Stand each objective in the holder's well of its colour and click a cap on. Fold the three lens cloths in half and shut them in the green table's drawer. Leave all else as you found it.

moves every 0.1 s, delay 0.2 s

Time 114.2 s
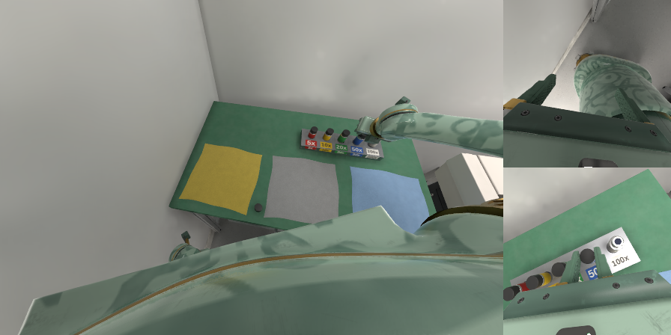C561 R607624353524582552591500458026e631545272 L449698250500600500597500523110e447604188

R500504499
R500505499
R500506499
R500507499
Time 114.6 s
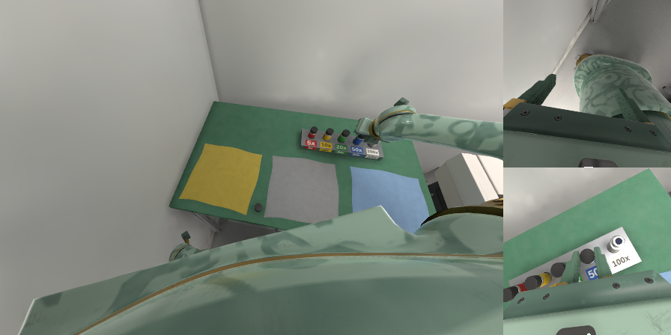C561 R607624353524581553591500458026e631545272 L449698250500600500597500523110e447604189

hold
R500507500
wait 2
R500505500
R500503500
R500502500
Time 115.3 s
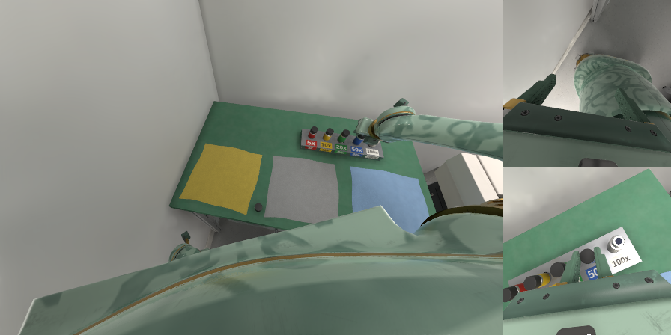C561 R607625353525581553591500458026e631546272 L449698250500600500597500523110e447604189

R500500500
hold
hold
R499500500500500500520
hold
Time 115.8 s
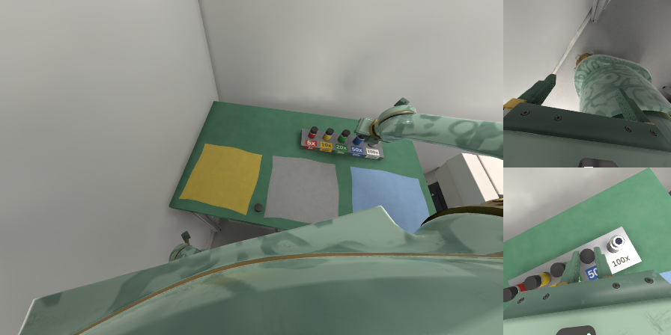C561 R607625353524582552591500458026e631545272 L449698250500600500597500523110e447604188

hold
hold
R500499499
R500494499
R500488499
